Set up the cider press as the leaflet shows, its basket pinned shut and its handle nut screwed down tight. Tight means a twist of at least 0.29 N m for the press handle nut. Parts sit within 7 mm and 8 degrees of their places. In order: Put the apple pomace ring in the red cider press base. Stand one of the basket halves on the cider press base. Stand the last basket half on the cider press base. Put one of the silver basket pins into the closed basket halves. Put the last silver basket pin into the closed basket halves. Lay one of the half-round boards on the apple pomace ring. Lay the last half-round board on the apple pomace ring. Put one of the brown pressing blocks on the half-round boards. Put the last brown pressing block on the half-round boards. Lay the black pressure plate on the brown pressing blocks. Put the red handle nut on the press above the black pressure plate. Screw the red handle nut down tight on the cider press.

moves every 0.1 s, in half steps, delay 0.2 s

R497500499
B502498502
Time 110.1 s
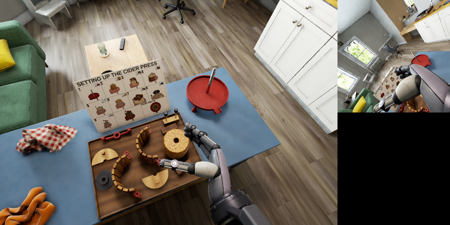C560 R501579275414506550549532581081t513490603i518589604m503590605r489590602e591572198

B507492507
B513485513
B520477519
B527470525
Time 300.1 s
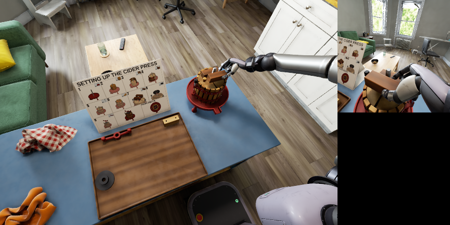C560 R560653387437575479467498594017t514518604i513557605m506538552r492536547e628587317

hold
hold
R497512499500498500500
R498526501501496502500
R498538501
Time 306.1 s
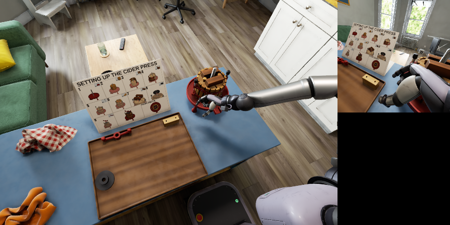C560 R534672349442578477461499592035t513506605i513572606m505536563r492534555e631600324

B500509500
B500520500
B500531500
B500540500
B500548500
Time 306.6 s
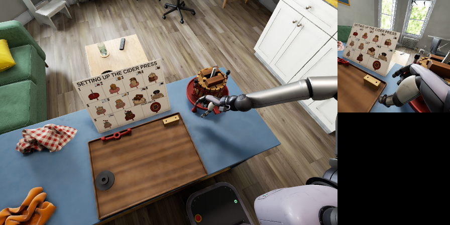C560 R528672347442578476461499592035t513506605i513572606m505536563r492534555e623600321

B500555500
B500561500
B500565500
B500567500
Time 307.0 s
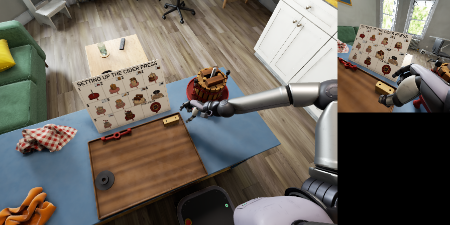C560 R506672339442578477461499592035t513506605i513572606m505536563r492534555e602600313

B500568500
B500567500
B500563500
B500559501
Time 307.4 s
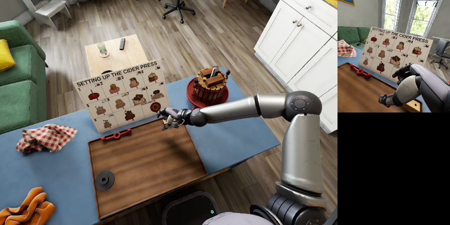C560 R481672330442578477461499592035t513506605i513572606m505536563r492534555e574600304

B500553501
B500546500
B500537500
B500527500
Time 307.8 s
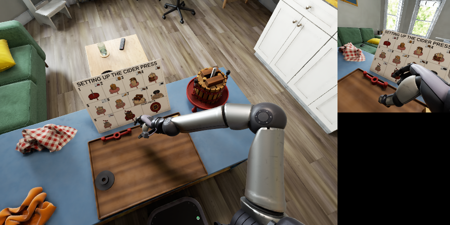C560 R457672321442578477461499592035t513506605i513572606m505536563r492534555e552600296

B500517500
hold
hold
hold
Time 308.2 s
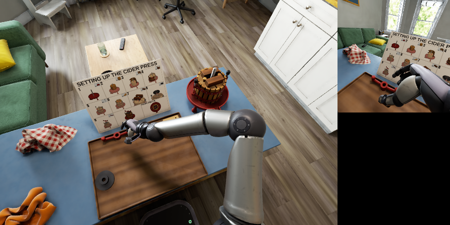C560 R447672318442578477461499592035t513506605i513572606m505536563r492534555e545600293

R491508484 B500501500
R476520463501500497500
R459536438501498497500
R450546422501498497500
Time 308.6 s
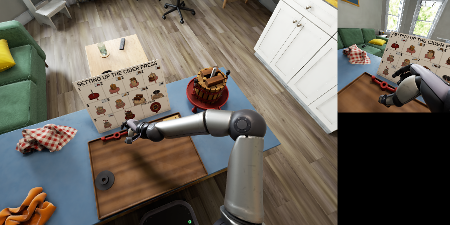C560 R447673317442578477461499592035t513506605i513572606m505536563r492534555e544601293

R445554409501498497500
R441556402502498496500
R437558400501496495500
R437558400
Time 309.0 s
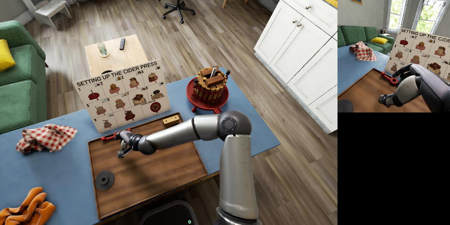C560 R439681304444579476460499592035t513506605i513572606m505536563r492534555e535609296

R439556403501496497500
R445554409501498497500e421554495
R457542426501498497500e435546491
R468530445e454536492
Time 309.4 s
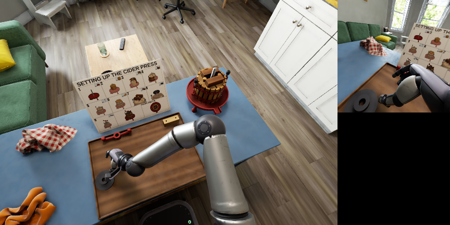C560 R429691287447581476458500591035t513506605i513572606m505536563r492534555e520617297

R482518469
hold
hold
hold
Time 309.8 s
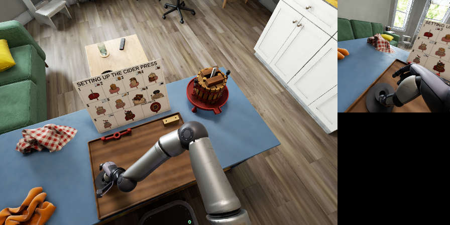C560 R424697278448582475458500591035t513506605i513572606m505536563r492534555e514622295

hold
hold
hold
R503500501
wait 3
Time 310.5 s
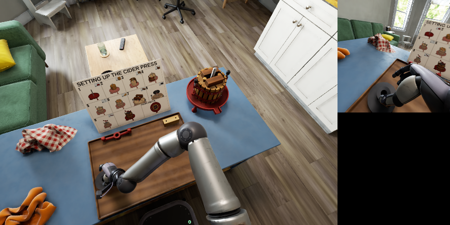C560 R424697278448582475458500591035t513506605i513572606m505536563r492534555e514622296

hold
R494518497502500499500
R489536493
R486550492
R489554493
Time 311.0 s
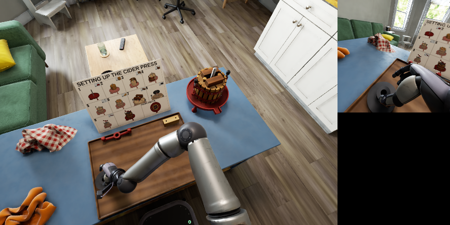C560 R423700278448582476458500591035t513506605i513572606m505536563r492534555e513624295

R493550495
R498542497
R499528498
hold
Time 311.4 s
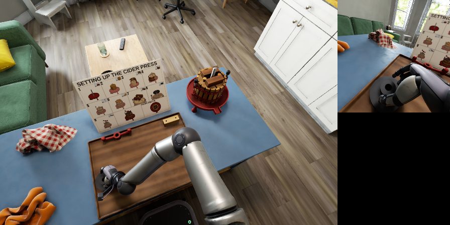C560 R422708277448582476458500591035t513506605i513572606m505536563r492534555e510631294

hold
Rt499500500
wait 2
Rt499505500i500496500
hold
Ri500496500
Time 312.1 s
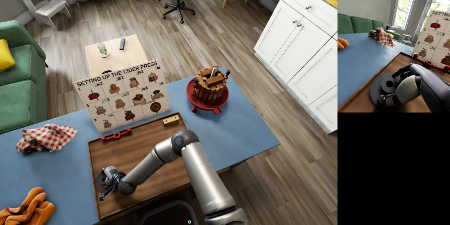C560 R422710277448582476458500591036t513506605i513572606m505536563r492534555e510632294

Rt499504500i500496500
Rt499504500i500495500
Rt499504500i500495500
Rt499504500i500495500
